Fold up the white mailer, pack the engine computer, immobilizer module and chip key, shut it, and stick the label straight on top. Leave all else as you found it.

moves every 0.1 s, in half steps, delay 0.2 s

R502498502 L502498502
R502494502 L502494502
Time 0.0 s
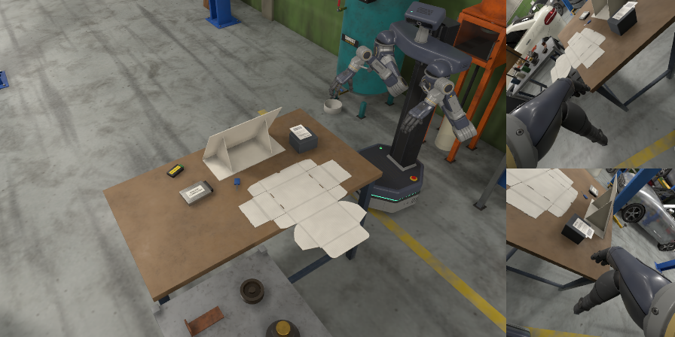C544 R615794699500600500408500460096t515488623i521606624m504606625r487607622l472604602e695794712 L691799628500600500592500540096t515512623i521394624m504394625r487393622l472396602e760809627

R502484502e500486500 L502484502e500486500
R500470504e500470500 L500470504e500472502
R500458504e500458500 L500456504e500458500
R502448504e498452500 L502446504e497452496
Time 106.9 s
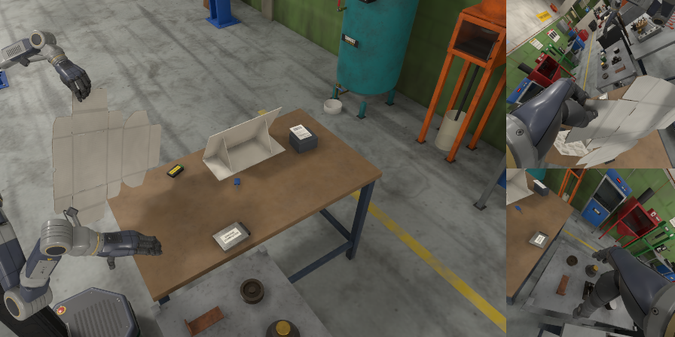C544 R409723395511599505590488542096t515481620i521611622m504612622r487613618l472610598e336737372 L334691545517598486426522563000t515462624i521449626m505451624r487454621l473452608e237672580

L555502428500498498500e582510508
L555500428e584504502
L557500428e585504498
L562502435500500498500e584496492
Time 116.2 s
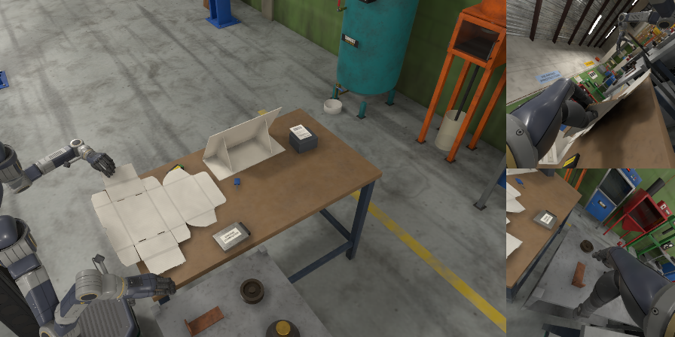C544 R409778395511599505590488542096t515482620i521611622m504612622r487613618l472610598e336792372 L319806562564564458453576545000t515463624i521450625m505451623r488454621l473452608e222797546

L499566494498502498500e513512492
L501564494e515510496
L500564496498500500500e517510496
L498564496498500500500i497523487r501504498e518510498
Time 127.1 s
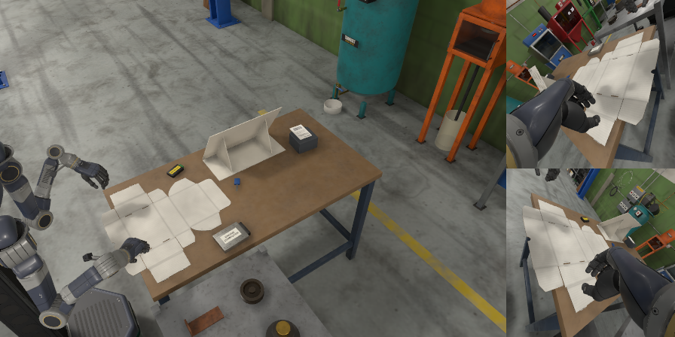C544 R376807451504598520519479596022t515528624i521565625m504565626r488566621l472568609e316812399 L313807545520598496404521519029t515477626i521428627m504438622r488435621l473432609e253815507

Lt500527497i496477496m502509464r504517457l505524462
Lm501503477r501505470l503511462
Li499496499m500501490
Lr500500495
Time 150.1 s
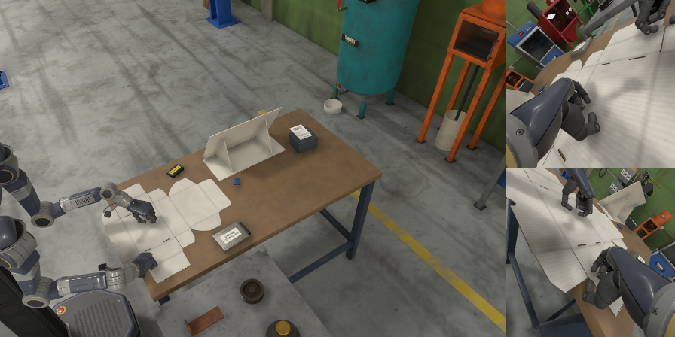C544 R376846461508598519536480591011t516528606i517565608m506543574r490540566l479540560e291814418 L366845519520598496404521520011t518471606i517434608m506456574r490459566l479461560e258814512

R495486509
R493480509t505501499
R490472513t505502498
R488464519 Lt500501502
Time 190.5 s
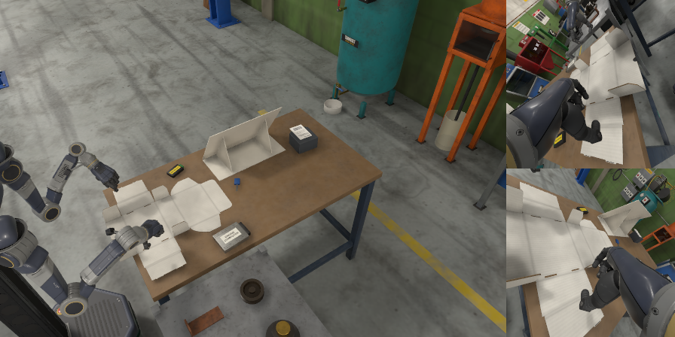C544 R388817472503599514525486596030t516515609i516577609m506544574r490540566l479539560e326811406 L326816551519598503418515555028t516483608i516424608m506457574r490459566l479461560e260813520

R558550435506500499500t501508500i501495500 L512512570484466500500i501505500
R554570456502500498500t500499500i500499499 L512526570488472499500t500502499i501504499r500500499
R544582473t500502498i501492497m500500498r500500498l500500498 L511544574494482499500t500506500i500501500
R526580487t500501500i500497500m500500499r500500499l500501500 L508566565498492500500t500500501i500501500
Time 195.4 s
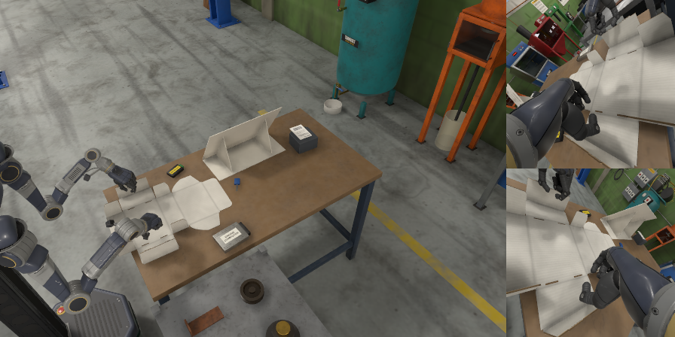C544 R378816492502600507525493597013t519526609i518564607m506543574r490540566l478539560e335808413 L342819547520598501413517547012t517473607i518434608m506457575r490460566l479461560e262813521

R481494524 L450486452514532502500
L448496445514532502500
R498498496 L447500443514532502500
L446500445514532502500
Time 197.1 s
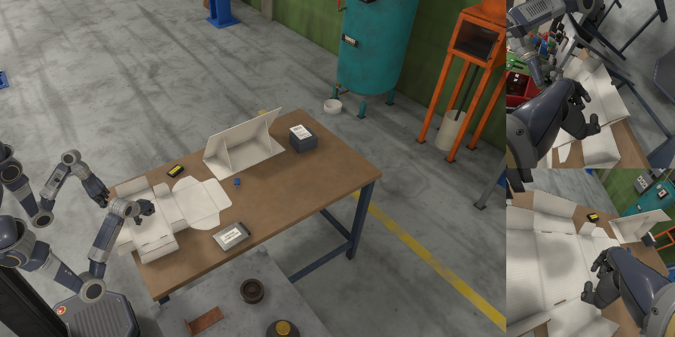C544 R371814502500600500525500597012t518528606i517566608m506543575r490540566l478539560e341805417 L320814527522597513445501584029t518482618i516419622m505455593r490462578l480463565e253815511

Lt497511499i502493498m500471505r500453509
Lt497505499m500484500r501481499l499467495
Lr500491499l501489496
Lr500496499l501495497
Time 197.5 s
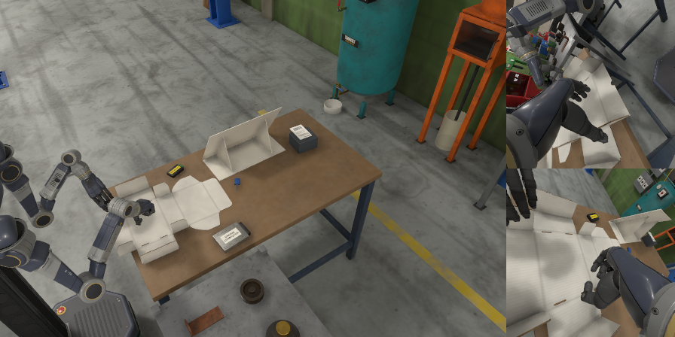C544 R371814502500600500525500597012t518528606i517566608m506543575r490540566l478539560e341805417 L320814527522597513445501584096t516511624i520395624m504401626r487398623l471405607e254815511

Ri500500501 Ll500497498
Rt500497505i499506508m500500506r500499502
Rt500484515i497519516m499507526r500497515l501497507
Rt500472517i501532514m498532544r498516544l500503531
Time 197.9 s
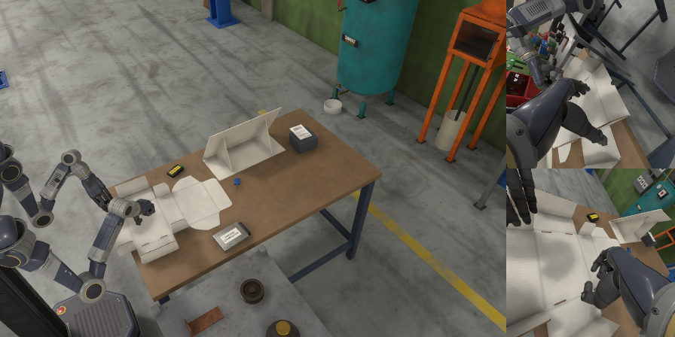C544 R371814502500600500525500597012t518528607i517566609m506543575r490540566l478539560e341805417 L320814527522597513445501584096t515512623i521395624m504394626r488393622l472399604e253815511

Rt500469511i504528507m499556541r497554552l496531547
Rt499477502i502514501m500549522r498567534l493562533
Rt497489499i503506499m499530505r500541510l493559509
Rt497495498i502503499m499513499r500517498
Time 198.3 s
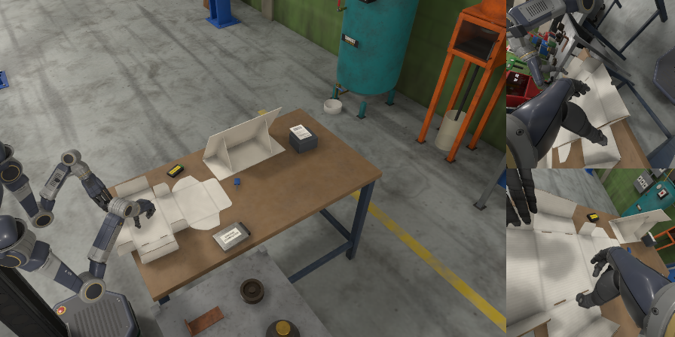C544 R371814502500600500525500597083t518496625i519602625m505585625r487573621l477556604e341805417 L320814527522597513445501584096t515512623i521395624m504394626r488393621l472399604e253815511

Rr500508498l499511495
Rl500504498
Rt500499500m500501500
hold
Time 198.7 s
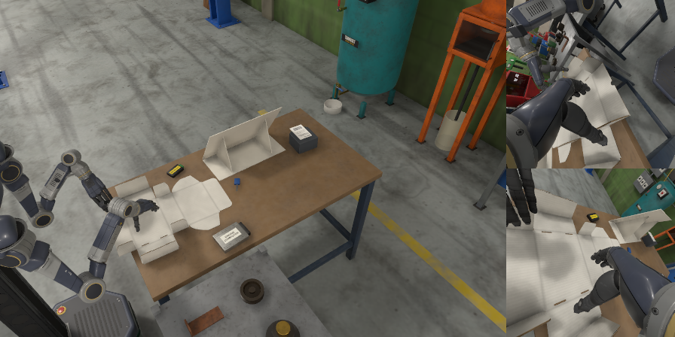C544 R371814502500600500525500597096t515489623i521605624m504605625r487605622l472603603e341805417 L320814527522597513445501584096t515512623i521395624m504394626r488393621l472399604e253815511

hold
hold
hold
hold
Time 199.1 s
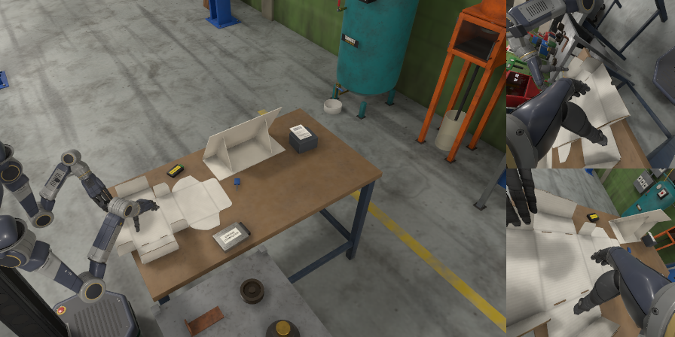C544 R371814502500600500525500597096t515488623i521606624m504606625r487607621l472605602e341805417 L320814527522597513445501584096t515512623i521395624m504394626r488393621l472399604e253815511

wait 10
R489516521t500504501i500492501m500495500r500495500l500497502 L493514527t500492502i500508502m500504500r500505500l500505502
R479532542500502500500t500511501i500484501m500488500r500488500l501491505 L490532549t500484502i500517502m500512500r500512500l500511505
R474540549t500511501i500485501m500488500r500488500 L491552537500504500500t500485501r500512500l500512504
R476538547500502500500t500513500i500487500m500488500r500488500l501491504 L494562513500506500500t500490500i500511500m500511500r500512500l500513502
R477542541502502500500t500512500i500495500m500488500r500488500l500491503 L496558500500504500500t500492499i500510499m500511499r500512500l500511500
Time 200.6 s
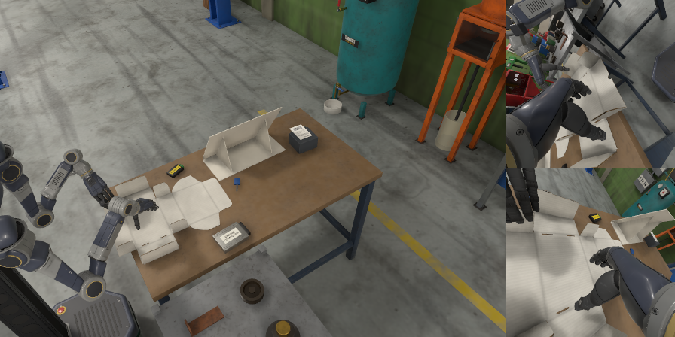C544 R368820509500600499526501597081t515498624i521591625m504595625r488596621l472597606e340806420 L319821534522597513446501584076t515498625i521410626m504404626r488404621l473411609e253815510

R480548536502502500500t500510500i500495500m500494500r500494500l500490502 L498544496500504498500t500490500i500510500m500512500r500512500
R485554522t500505500m500495500r500495500 L500524496t500490500i500512500m500512500r500512500l500510500
R492556513500502498500t500501500i500498500m500499500r500497500 L501508494t500489500i500512500m500512500r500512500l500512500
R495552505t500506500i500496500m500497500r500497500 L503500492t500491500i500512500m500512500r500512500l500511500
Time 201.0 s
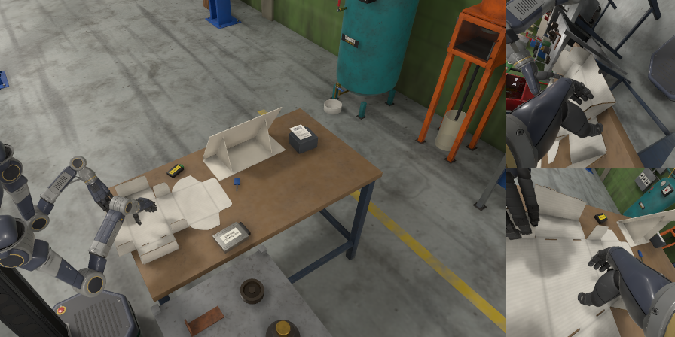C544 R364831517499600500527501596060t515510624i521583625m504585625r488586621l473585609e337807423 L319830534523597512449502586051t515487625i521422626m504419625r488419622l473424609e250815505

R498544500502502500500t500502500i500498500m500499500 L503498492t500490500i500512500m500512500r500512500l500505500
R498536496502502500500t500509500i500495500m500497500 Lt500489500i500505500m500512500r500511500l500504500
R500530498t500498500i500502500m500499500 Lt500490500i500504500m500506500r500505500
R498524500 Lt500495500m500504500r500503500
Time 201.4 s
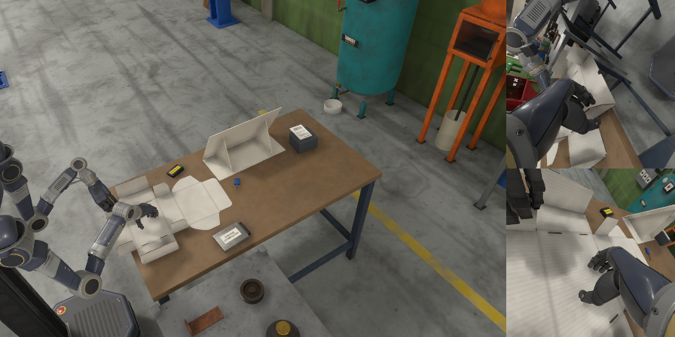C544 R364841518500600500529500596052t515514624i521580625m504583625r488583621l473585609e333809421 L319831533523596512449501586024t515474625i521437626m504434626r488435622l472434609e249815505

R498530498 Lt500498499i500503499r500506500l500505500
R498532496t500497500 Lt501493498i500506499m500504499r500508500l500507500
Lt500495500i500505500m500506500r500505500
Rt500497501m500502501 Lr500505500l500506500
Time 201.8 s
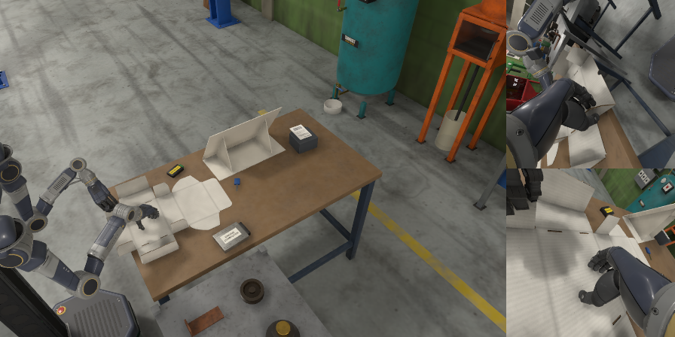C544 R364841518500600501529499596054t515512624i521582625m504581625r488583621l473585609e333808422 L319830533524596512449502586013t515467624i521440625m504439625r488442622l472440609e249814505

R497530494 Lt499498501i500504500m500505500r500505500l500505500
Rm500503501 Lt500496500i500505500m500506500
Rt499497501 Lt500494500i500505500m500505500
Lt500496498i500501499m500500499l500502500
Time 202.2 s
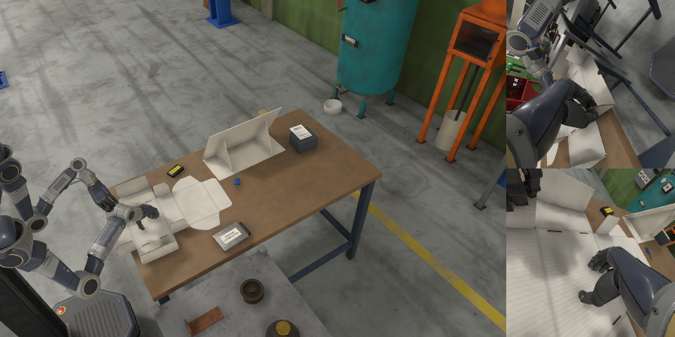C544 R364841518500600501529499596054t515512624i521582625m504581625r488583621l473585609e334809422 L319830533524596512449502586003t515464625i521446625m504446626r488447622l472447609e249815505

Rm500504501 Lt501490496i500503498m500501498r500502499
Rt499496501i500502500 Lt502484494i500506497m500503498r500503498
Lt502483494i500507497m500504498
Rm500505501
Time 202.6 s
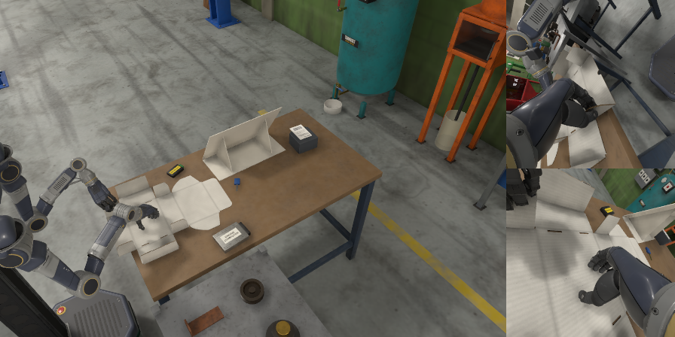C544 R364841518500600500529500596054t515512624i521582625m504581625r488583621l473585609e334809422 L319831533524596512449502586000t515461624i521448625m504447625r487447622l472449610e249815505

Lm500504498l501501499
R497532494500500500500t499495500
hold
Rm500505501
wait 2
L502498500
Ri501501501m500506502
Ll499500500
L502500500
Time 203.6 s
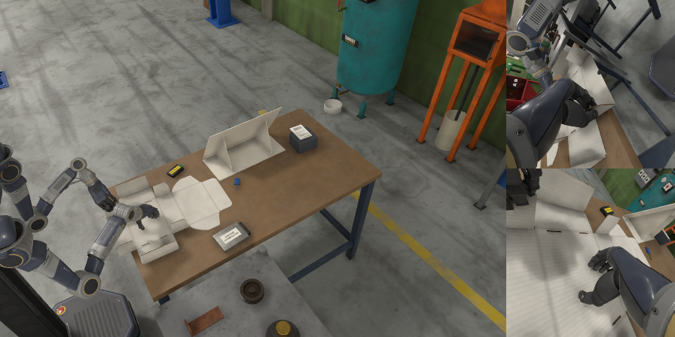C544 R364841518500600500529500596055t515512624i521582625m504582625r488583621l473585609e334809422 L319830533523596512449501586000t515461624i521448624m504447625r487447622l472449609e250815505

Ri500501500
Rt498495501m499506501 L506496501500500502500t503476490i499511496m501506498r501505498l500501500
R497532494498500502500 L510492501t503472486i499513494m501507496
L518488504500500504500t503471486i498514494m501508496r501506497l501501500
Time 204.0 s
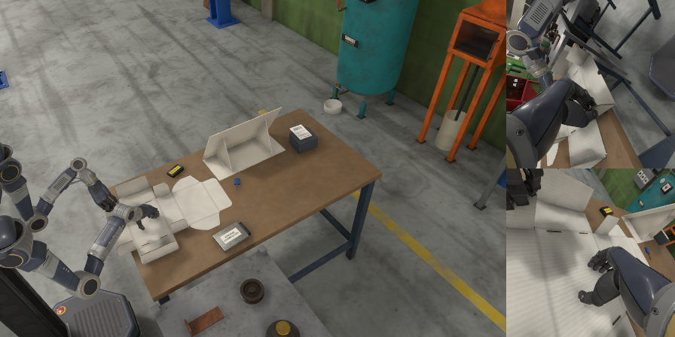C544 R364841518501600501529499596055t515512624i521582626m504582626r488583621l473585609e333809422 L319830533523596512449501586000t515461624i521448624m504447625r487447622l472449609e250815506

R497532492 L525482509498498504500m500508496l501501500
Rt499494500 L534478516498498504500
L543480523497500506500
L551484526495500505500
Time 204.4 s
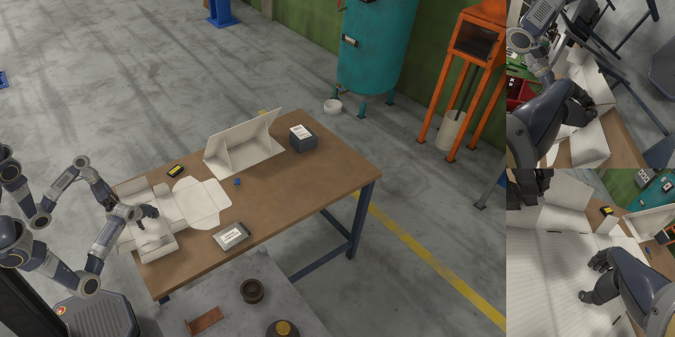C544 R364841518500600500530500596056t515512625i521583626m504583625r488583621l473585609e334809422 L323828534520597511449501586000t515460624i518448624m504447625r487447622l472450609e255815512

L557490529495498505500
Rt499493500i500499500 L557500529497498508500
L555510527497498508500
Ri500499499 L549522526497500506500t501471486r501503499l500501500
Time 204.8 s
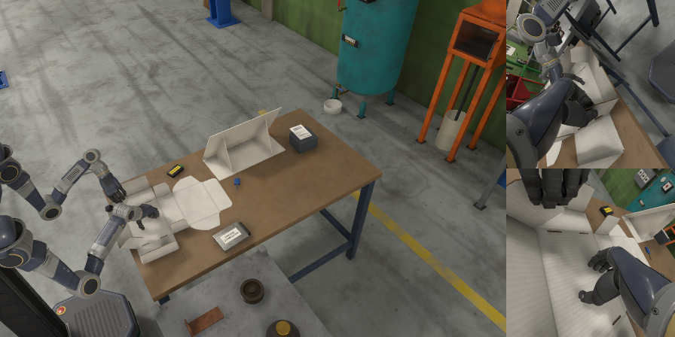C544 R364841518500600500530500596056t515512625i521583626m504583625r488583621l473585609e334809422 L332825540514599507449501586000t516460624i518448624m504448625r487449621l473450609e264812524

Rm501505500 L545532524497500506500
L536530517498498504500i502515493m501509495r500500501
Rt499492500 L519520508
Ri500500501m500502501 L508508503t500485495i502509497m500505498
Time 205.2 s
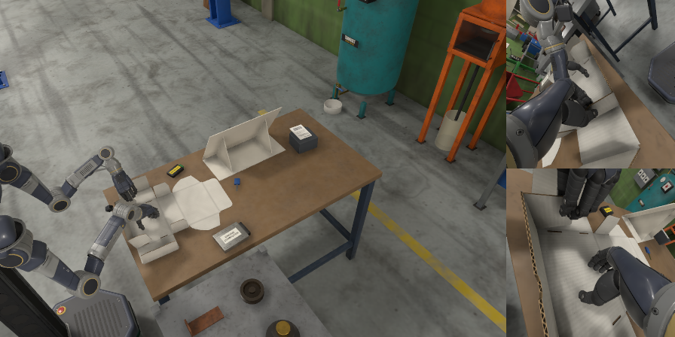C544 R364841518500600500530500596056t515512624i521582625m504584625r488583621l473585609e334809422 L342830545508600504449500586000t516459624i517448625m504447626r488452620l473451609e271809530

L504504500t500501500i500500501m499500500r500501499
Lt500502500i499499500m499499500r500499499l500498500
Rt499492500i500501500m500501501 Lt500502499i499498499m500497499r500497499l500496500
Lt500503499i499496499m500496499r500495500l499495500
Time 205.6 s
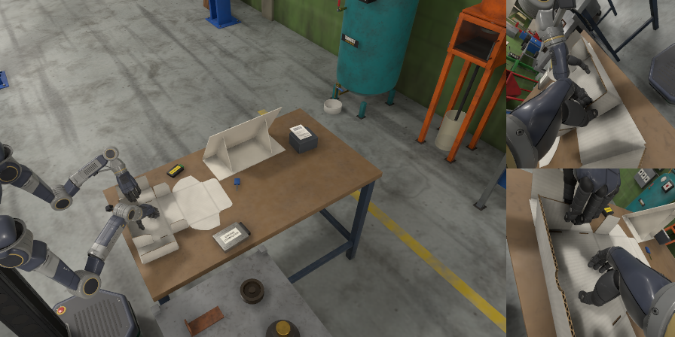C544 R364841519500600500530499596056t515512624i521582625m504584625r488583621l473585609e334809422 L343831545508600504449500586000t516461624i518446626m504446626r488452620l473451609e271809530

Lt499507500i500491500m500491500r500489501l498489501
Rm500501501 Lt499516500i501483500m500486500r500483501l500481500
Lt499518501i502482501m500482500r500480501l500479500
Li503487501r500486501
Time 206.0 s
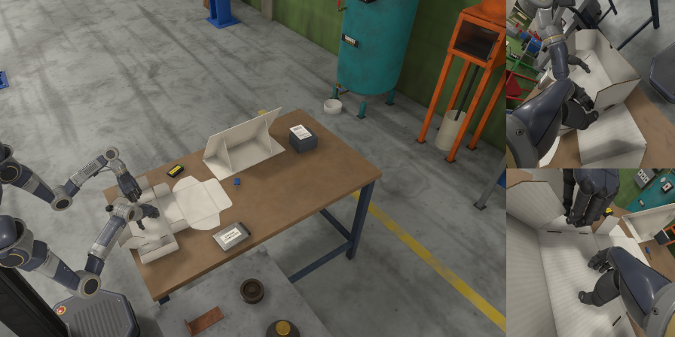C544 R364841519500600501529499596057t515511624i521581625m504584625r488583621l473585609e334809422 L343832545508600504449500586013t516467624i517440625m504439625r488443620l471441610e271809530

Rt499493500m499500501 Lm500494500r500491501l500491500
Ri500502500
Li501500500
hold
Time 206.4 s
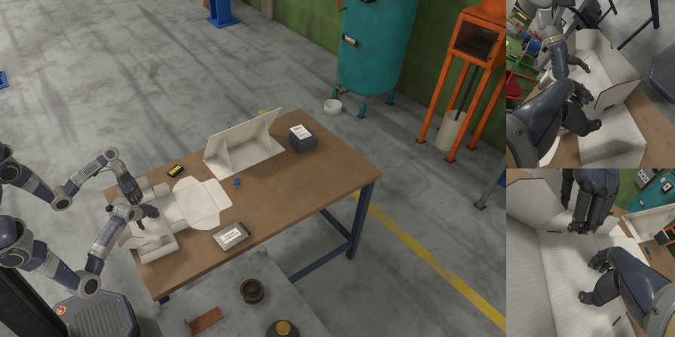C544 R364841519500600501529499596057t515511624i521582625m504583625r488583621l473585609e333809422 L343832545508600504449500586044t515483624i520424626m504424625r488424622l472422609e271809530

Rm500500501
Ri500499500 L517494510
Rm500499501 L545486530502500498500
Rt499494500 L566484540503500494500
L571486543503500494500
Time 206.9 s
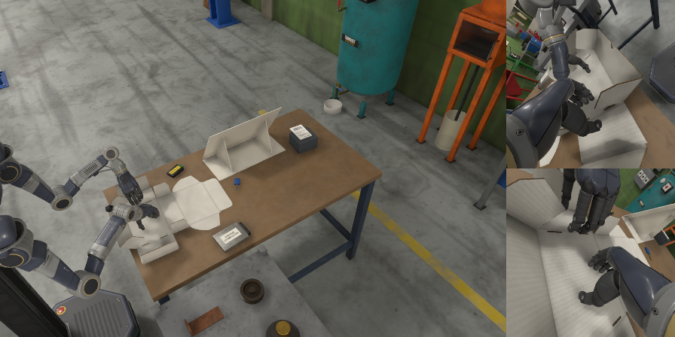C544 R364841519501600501529499596058t515511624i521583625m504583625r488583621l473585609e333809422 L346831547508600505449500586044t515483624i521424626m504424625r488424622l472421609e274807533

L574488541503500494500
L574492539505500493500
Rt500495501 L568498535
Rm500499501 L559500529503500494500
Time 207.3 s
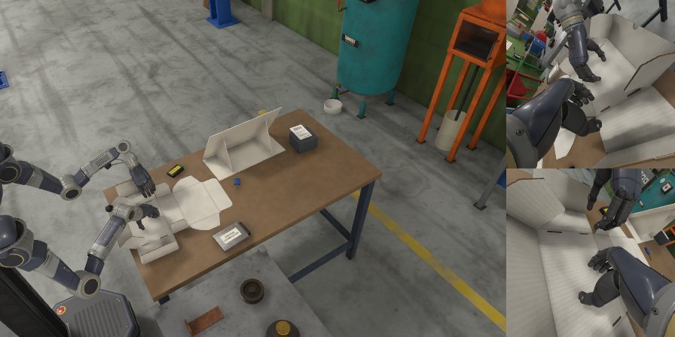C544 R364841519501600501529499596057t515510624i521582625m504583625r488583621l473585609e333809422 L362828557512599506449501586044t515483624i521424626m504424625r488423622l472421609e285798541

Rt500496501 L540498519t500491500i500509500m500508500r500509500l500508500
L520498504t500487500i500513500m500512500r500512500l500511500
Rm499498501 L506500497t500488500i500513500m500512500r500512500l500511500
L503500494t500496500m500505500r500506500l500505500
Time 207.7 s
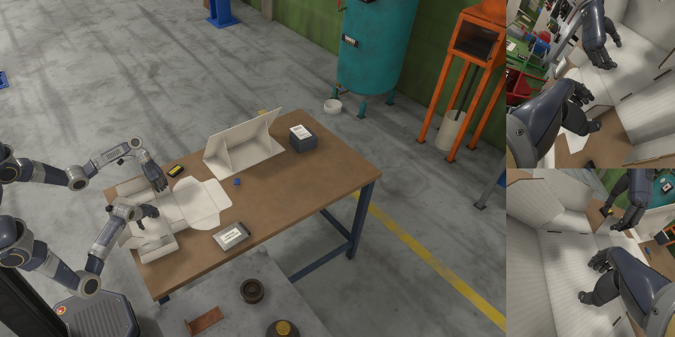C544 R364841519500600501529499596057t515511624i521582625m504583625r488583621l473585609e333809422 L373828562515599508449501586035t515478625i521429626m504428625r488429622l472426610e292792544

L503500494t500496500m500504500r500503500l500505500
Rt500496500 Lt500496499i500503499m500501500
Lt501487496i500507497m501504498
Lt500497499i500503499m500501499r500505500l500505500
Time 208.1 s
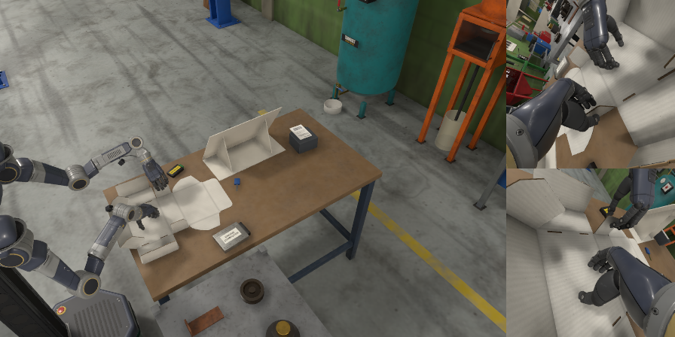C544 R364841519501600501529499596057t515511624i521582625m504583626r488583621l473585609e333809422 L373828561515598508449501586016t515470625i521439626m504438625r488437622l472435610e292792544

Rt500497500m500497500 Lt501491497i500505498m500503499r500507500l500507500
Lt502484494i499509497m500505499
Lt503477490i499512495m501506498
Lt502481491i499512495r500506498
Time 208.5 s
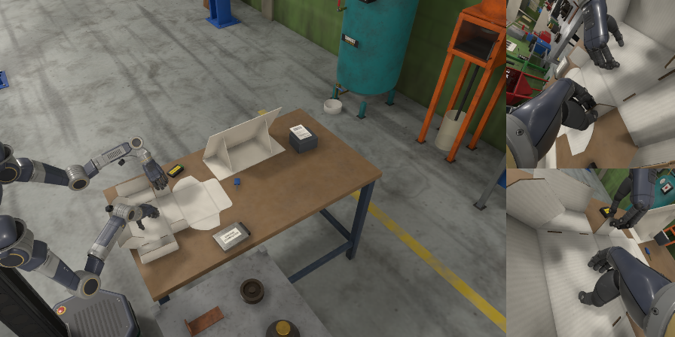C544 R364841519501600501529499596057t515511624i521582625m504583625r488583621l473585609e333809422 L373828561515598508449501586003t516460622i521445623m504441624r488443622l472441610e292792544

Rt500498501 Lt502481491i499513495m500504498r501507497l500501500
Li500514495m500505498
Lt503480491l500502500
Rt500498501m500496501 Lt503479490i499515494m500505499l500502500
L498500498t502478490r500505498
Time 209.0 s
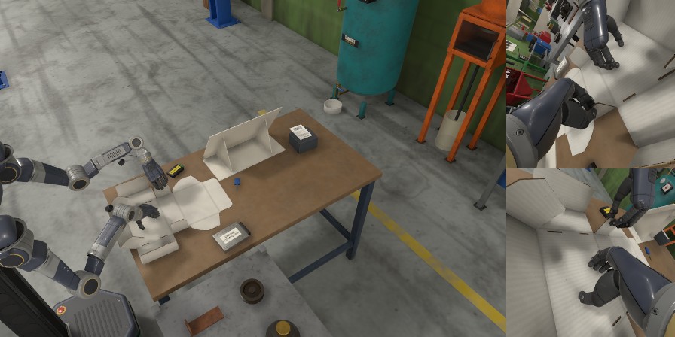C544 R364841519500600501529499596057t515511624i521582625m504583625r488583621l473585609e333809422 L373828561515598508449501586000t516458622i521446624m504444623r488444622l472444609e292792544

L495498493l500501500
L491496489
Rt500499500m500496500 L486494486
L478494485
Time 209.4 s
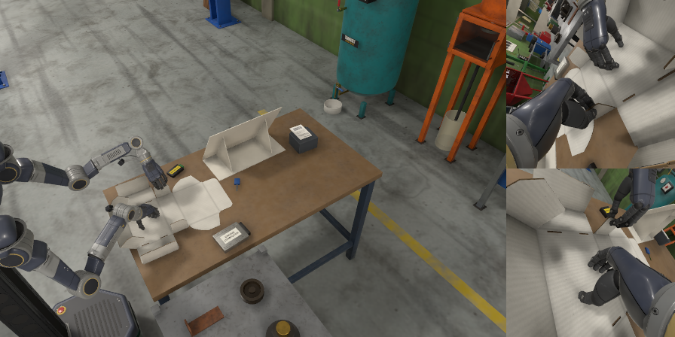C544 R364841519501600501529499596057t515511625i521582625m504583626r488583621l473585609e333809422 L373827561515598508449501586000t515458622i518446624m504445624r487444622l472446610e291793544

L472496482t505476489i502516493m500506498l500501500
L466498480
L462504477
Rt500502500 L460512477500500502500
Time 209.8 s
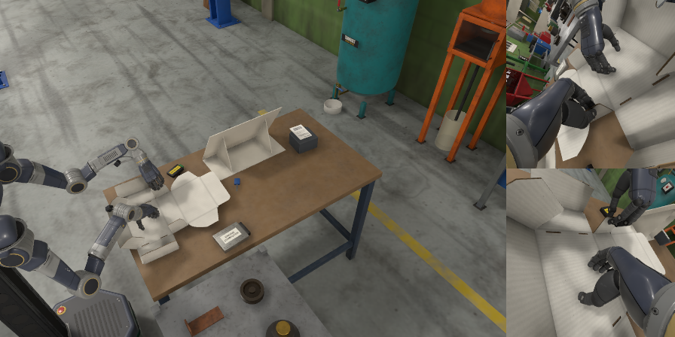C544 R364841519500600501529499596058t515509624i521582625m505581625r488583621l473585609e333809422 L368826558516598509449501586000t514459622i523447624m504445624r487445621l472446610e286797541

Rt500503501m499499501 L459522477t506474487i494514494m501504499r501502499l500501500
Rt501504501 L460532477l501502499
Ri499501500m499500501 L462542479
Rt501504500 L468548482t510475488i499516492m500505497r500502499l501504499
